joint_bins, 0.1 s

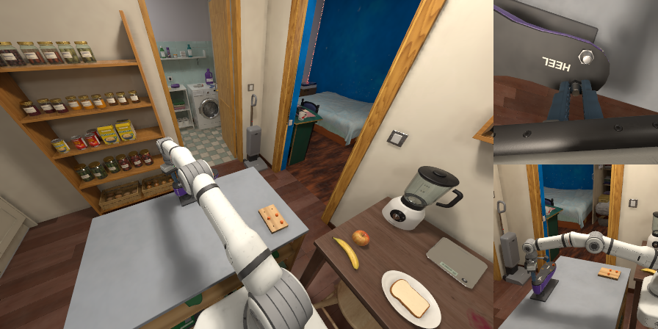R joints -11 69 35 0 76 167, 799 151 152, 0 0 -100, -41 91 1, 15. Torso joints 606. Base. Camera 1 111 791, 71 -36 -61, -45 -89 0

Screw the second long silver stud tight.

128 130 124 127 131 130 57 128 128 128 128
